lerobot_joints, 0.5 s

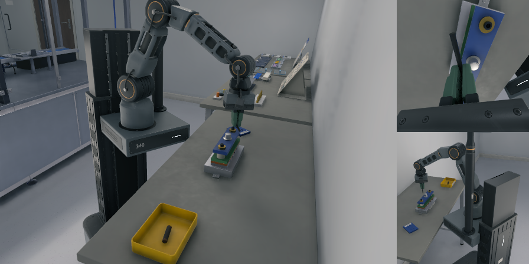R joints -24 18 103 -2 58 59, 468 176 171, 3 -2 -100, -55 -83 0, 5. Torso joints 500. Base. Camera 1076 -477 520, -71 57 -41, 60 79 6
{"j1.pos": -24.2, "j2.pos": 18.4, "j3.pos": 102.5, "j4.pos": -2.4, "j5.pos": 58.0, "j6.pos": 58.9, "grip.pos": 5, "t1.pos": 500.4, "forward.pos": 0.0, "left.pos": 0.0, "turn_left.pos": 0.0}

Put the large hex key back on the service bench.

{"j1.pos": -13.3, "j2.pos": 31.2, "j3.pos": 89.2, "j4.pos": -17.2, "j5.pos": 54.5, "j6.pos": 20.9, "grip.pos": 0, "t1.pos": 500.4, "forward.pos": 0.0, "left.pos": 0.0, "turn_left.pos": 0.0}
